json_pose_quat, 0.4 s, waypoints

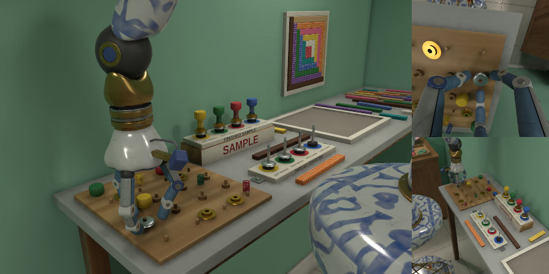R 375 302 30, 0 -1 -100, 24 97 -1, 40, tips 0 -28 147, 24 14 147, -24 14 147. Base. Camera -80 468 314, 80 -51 -32, -54 -84 -4
{"arm": {"position": [0.375, 0.302, 0.030], "rotation": [0.000, -0.122, -0.993, 0.006], "gripper": 0.040, "thumb": [0.000, -0.028, 0.147], "index": [0.024, 0.014, 0.147], "middle": [-0.024, 0.014, 0.147]}, "base": [0.000, 0.000, 0.000]}

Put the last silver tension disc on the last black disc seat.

{"arm": {"position": [0.375, 0.301, 0.024], "gripper": 0.028, "thumb": [0.000, -0.020, 0.147], "index": [0.019, 0.011, 0.147], "middle": [-0.019, 0.011, 0.147]}}
